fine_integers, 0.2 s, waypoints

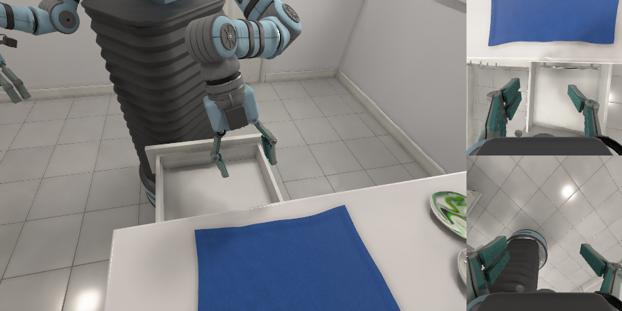R 454 -212 839, 0 0 -100, 0 -100 0, 120. L 341 544 909, 3 38 -93, 73 -64 -23, 85. Camera 631 682 1270, -59 -35 -73, -54 84 4
45441,-21187,83902,31410,-1,-8,11995,34064,54384,90894,-25601,-11071,-2569,8507

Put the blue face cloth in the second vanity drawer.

45444,-21194,83939,31412,-1,2,11999,34663,55336,90770,-25792,-11092,-2837,9507
